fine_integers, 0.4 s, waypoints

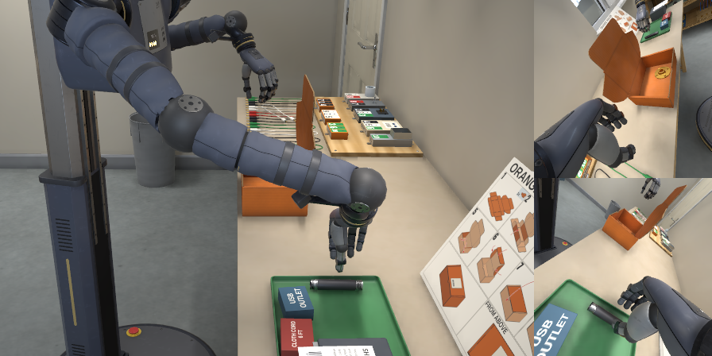R 587 -273 914, 0 0 -100, -22 98 0, 27, tips 15 26 124, 21 68 125, 4 68 126, -12 68 121, -28 70 109. L 272 375 1037, 0 1 -100, -85 53 0, 38, tips 15 -20 124, 21 -74 125, 4 -74 125, -13 -74 122, -27 -76 109. Base. Camera 642 -1271 1505, -18 90 -40, 98 21 3
58694,-27305,91358,3438,-31198,-63,2713,1460,2559,12449,2111,6766,12533,421,6778,12566,-1230,6831,12117,-2789,7010,10872,27249,37514,103708,-15150,27456,83,3819,1525,-2043,12416,2065,-7370,12504,426,-7355,12509,-1254,-7394,12177,-2694,-7618,10935,0,0,0

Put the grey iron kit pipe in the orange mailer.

57929,-27601,85804,3317,-31219,16,2619,1473,2537,12452,2106,6744,12559,421,6722,12485,-1233,6825,12120,-2787,6994,10871,27168,37495,103687,-15148,27459,79,3784,1524,-2093,12422,2070,-7426,12501,423,-7374,12508,-1259,-7413,12138,-2702,-7661,10937,-11,0,-2
